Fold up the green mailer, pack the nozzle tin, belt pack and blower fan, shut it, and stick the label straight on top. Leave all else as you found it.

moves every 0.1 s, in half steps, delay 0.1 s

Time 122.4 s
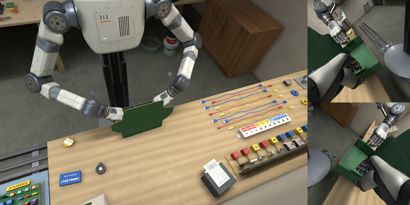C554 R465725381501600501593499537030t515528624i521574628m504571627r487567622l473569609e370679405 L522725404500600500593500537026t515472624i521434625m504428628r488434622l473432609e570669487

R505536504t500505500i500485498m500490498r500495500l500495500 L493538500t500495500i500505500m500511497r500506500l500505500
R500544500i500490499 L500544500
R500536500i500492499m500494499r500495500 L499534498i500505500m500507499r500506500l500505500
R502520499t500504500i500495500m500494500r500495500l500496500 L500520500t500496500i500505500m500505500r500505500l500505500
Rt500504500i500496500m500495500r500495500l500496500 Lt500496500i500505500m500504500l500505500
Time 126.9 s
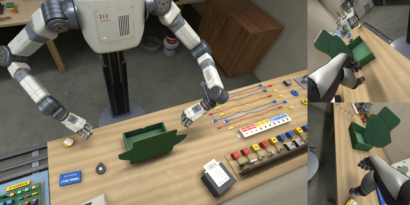C554 R419725362501600500595500468076t515501624i521592626m504592625r487593621l472594607e341658424 L559710375499600500594500534023t515472624i521435625m504434625r487434622l473431610e578663460

R392528460500530500500e482476528
R408524466500526500500
R445514480499516503500
hold
R500500500
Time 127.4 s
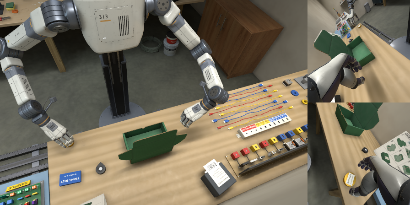C554 R398730355501600500587499450076t515501624i521592626m504592625r487593621l472594607e337653430 L559710375500600500594500534023t515472624i521435625m504434625r487434622l473431610e578663460

R503500501500500500500
hold
hold
hold
hold
hold
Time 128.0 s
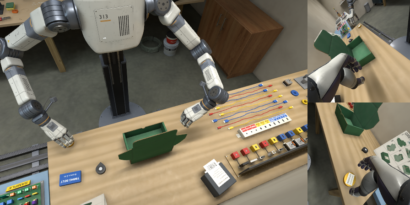C554 R398730355500600500587500450076t515501624i521592626m504592625r487593621l472594607e337653430 L559710375500600500594500534023t515472624i521435625m504434625r487434622l473431610e578663460

R499500503
hold
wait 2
R502498499
L500498500e497508499
R500498500e494506499 Le500514500
